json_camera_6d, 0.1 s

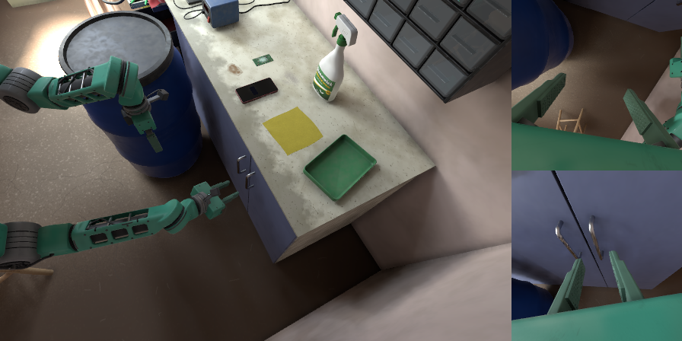R -81 64 942, 66 -29 70, 64 71 -31, 43. L -330 -115 851, -4 43 90, 45 81 -37, 104. Base. Camera 1106, 4 -43 -90
{"right": {"position": [-0.081, 0.064, 0.942], "rotation": [0.401, -0.648, -0.648, 0.637, 0.705, -0.311], "gripper": 0.043}, "left": {"position": [-0.330, -0.115, 0.851], "rotation": [0.893, -0.387, 0.231, 0.449, 0.813, -0.371], "gripper": 0.104}, "base": [0.000, 0.000, 0.000]}

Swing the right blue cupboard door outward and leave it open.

{"right": {"position": [-0.079, 0.063, 0.943], "rotation": [0.401, -0.648, -0.648, 0.638, 0.705, -0.311], "gripper": 0.043}, "left": {"position": [-0.330, -0.115, 0.851], "rotation": [0.893, -0.387, 0.231, 0.449, 0.813, -0.370], "gripper": 0.104}, "base": [0.000, 0.000, 0.000]}
